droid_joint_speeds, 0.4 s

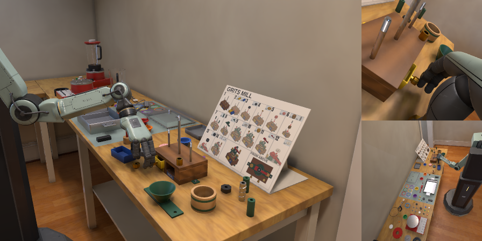R joints -66 19 85 -34 -88 63, 412 481 823, 0 -1 -100, 100 -1 0, 65, tips 20 14 149, 31 98 150, 8 97 150, -13 48 79. Torso joints 662. Base. Camera 1338 45 1327, -79 52 -33, 55 84 0

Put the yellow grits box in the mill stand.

[-0.02, 0.06, -0.10, -0.01, 0.02, 0.04, 0.44, 0.000, 0.000, 0.000, 0.000, 0.000, 0.000, 0.000, 0.000, 0.000, 0.000, 0.000, 0.000, 0.000, 0.000, 0.000, 0.000]
